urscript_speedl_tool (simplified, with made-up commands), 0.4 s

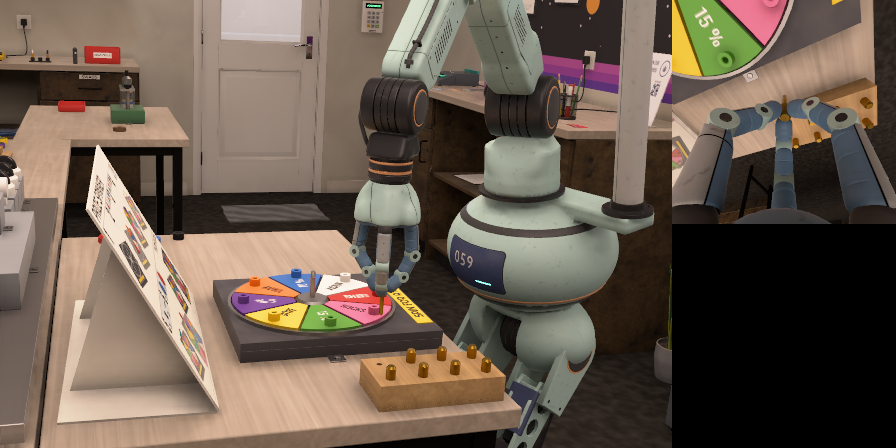R 84 378 1110, 0 100 -1, 80 0 -59, 8, tips 0 -11 146, 11 6 146, -10 6 146. Base. Camera 500, 1 26 97, 100 -5 0

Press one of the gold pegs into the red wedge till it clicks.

speedl(in_tool([0.216, -0.146, 0.001, 0.00, 0.00, 0.00]), a=5)
rq_move(255)
set_thumb([0.000, 0.008, -0.005])
set_index([-0.008, -0.005, -0.008])
set_middle([0.010, -0.005, -0.008])
set_base([0.000, 0.000, 0.000])
